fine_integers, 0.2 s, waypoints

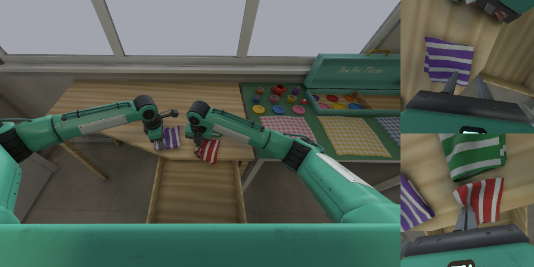R 545 4 774, 1 -1 -100, -15 -99 1, 4. L 547 170 801, 1 -11 -99, -99 -13 0, 44. Base. Head 0 52. Camera 131 1 1395, 61 0 -79, 0 -100 0
54497,402,77449,31234,-2325,95,353,54742,16956,80061,23070,-20202,1200,4433,0,0,0,-17,9072

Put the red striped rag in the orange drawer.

54629,418,78593,31234,-2330,81,0,54749,16945,80051,23071,-20202,1199,4433,3,0,1,-18,9072
